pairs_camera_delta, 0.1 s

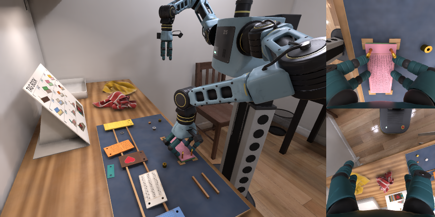R 16 -304 980, -2 90 43, 8 43 -90, 112, tips 19 -66 131, 19 66 131, -19 66 131, -19 -66 131. L 72 163 641, -3 90 43, -91 15 -38, 42, tips 19 29 114, 19 -29 114, -19 -29 114, -19 29 115. Base. Camera 440, 2 -90 -43

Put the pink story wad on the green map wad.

R: position x=+0 y=+0 z=+0 rotation rx=+0.0 ry=+0.0 rz=+0.1 | L: position x=+0 y=+0 z=+1 rotation rx=+0.0 ry=+0.0 rz=+0.1 grip=-15 thumb thumb_x=+0 thumb_y=-4 thumb_z=-1 index index_x=+0 index_y=+6 index_z=-2 middle middle_x=+0 middle_y=+6 middle_z=-2 ring ring_x=+0 ring_y=-5 ring_z=-1
